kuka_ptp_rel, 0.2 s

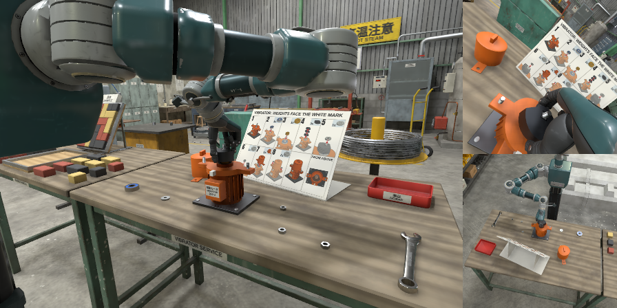R joints 82 42 -94 126 -138 83 -92, 479 -50 1005, 0 0 -100, 100 1 0, 56, tips 15 10 124, 23 80 125, 6 81 125, -10 40 66, -21 39 60. Torso joints 766. Base. Camera -140 -499 1190, 81 54 -23, 55 -83 -4

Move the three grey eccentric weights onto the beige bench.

GRIP(39.6)
SET_thumb({thumb_x 0.0, thumb_y 6.1, thumb_z 0.0})
SET_index({index_x 0.0, index_y 0.8, index_z 0.1})
SET_middle({middle_x 0.0, middle_y 0.7, middle_z 0.1})
